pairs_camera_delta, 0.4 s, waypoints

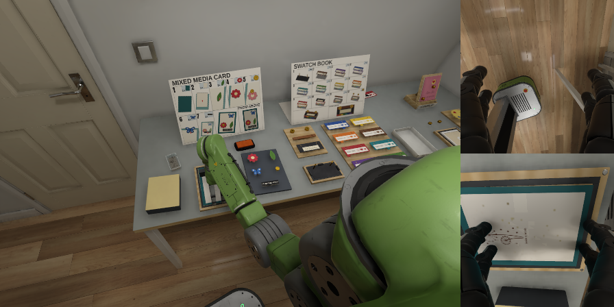R -59 133 862, -1 60 80, 21 79 -58, 120, tips 18 -68 147, 18 68 146, -18 68 146, -18 -68 147. L -605 385 456, -7 58 81, -9 -81 58, 126, tips 18 74 147, 18 -74 147, -18 -74 147, -18 74 147. Base. Head -27 51. Camera 1583, 0 -63 -78

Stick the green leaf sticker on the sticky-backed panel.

R: position x=+0 y=-1 z=-1 rotation rx=-3.8 ry=+0.6 rz=-0.5 grip=+1 thumb thumb_x=+0 thumb_y=+0 thumb_z=+0 index index_x=+0 index_y=+0 index_z=+0 middle middle_x=+0 middle_y=+0 middle_z=+0 ring ring_x=+0 ring_y=+1 ring_z=+0 | L: position x=+0 y=+0 z=+0 rotation rx=+0.0 ry=+0.0 rz=+0.0 | base forward=+1 left=+0 turn_left=+0.0
